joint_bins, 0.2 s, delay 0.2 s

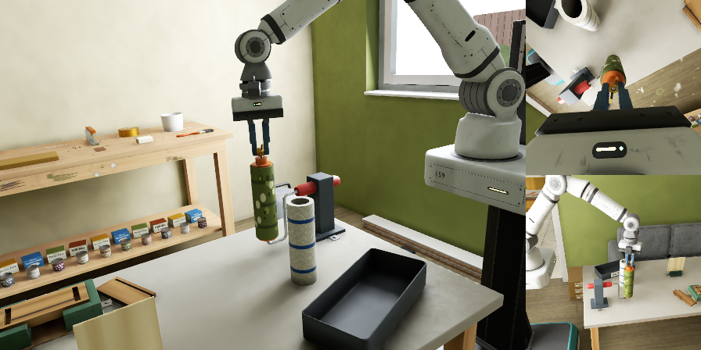R joints 15 34 88 0 58 -83, 629 -158 261, 0 0 -100, 93 -38 0, 16. Torso joints 570. Base. Camera 1001 632 467, -41 -86 -29, -89 45 -8

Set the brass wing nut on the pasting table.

128 128 128 128 129 128 0 128 128 128 128
